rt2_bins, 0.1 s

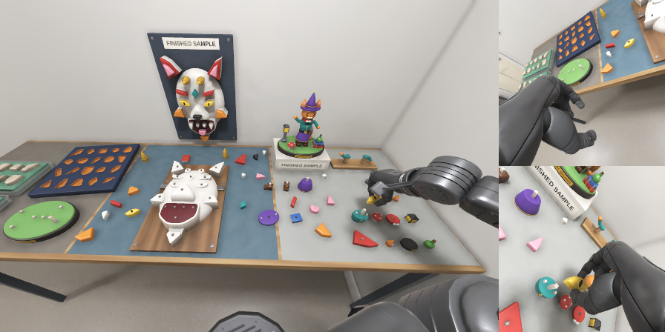R 263 -512 116, -6 -18 -98, 95 -32 0, 9, tips 15 31 124, 15 65 125, 7 45 63, -10 43 56, -22 41 51. L 273 418 225, 0 0 -100, -100 0 0, 24, tips 15 -20 124, 15 -74 125, 6 -44 74, -10 -40 66, -21 -39 59. Base. Camera 86 -30 551, 69 -27 -68, -35 -94 1

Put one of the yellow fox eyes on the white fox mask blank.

0 143 145 130 128 128 129 255 128 128 128 128 128 128 128 128 128 128 128 128 128 128 128 128 128 128 128 128 128 190 128 128 128 128 128 128 128 128 128 128 128 128 128 128 128 128 128 128
